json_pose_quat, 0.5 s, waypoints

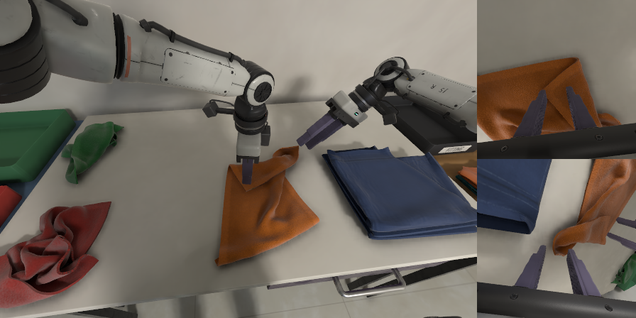R 571 -263 882, 2 60 -80, -24 78 58, 41. L 479 -66 871, 3 -1 -100, 98 -18 3, 39. Base. Head -6 47. Camera 149 -8 1284, 68 -7 -73, -10 -100 0
{"right": {"position": [0.571, -0.263, 0.882], "rotation": [0.048, -0.113, 0.942, 0.312], "gripper": 0.041}, "left": {"position": [0.479, -0.066, 0.871], "rotation": [0.013, 0.768, 0.640, 0.011], "gripper": 0.039}, "base": [0.000, 0.000, 0.000], "head": [-0.100, 0.818]}

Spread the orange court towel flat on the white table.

{"right": {"position": [0.572, -0.239, 0.851], "rotation": [0.049, -0.109, 0.942, 0.312]}, "left": {"position": [0.480, -0.069, 0.845], "rotation": [0.015, 0.796, 0.606, 0.013]}}
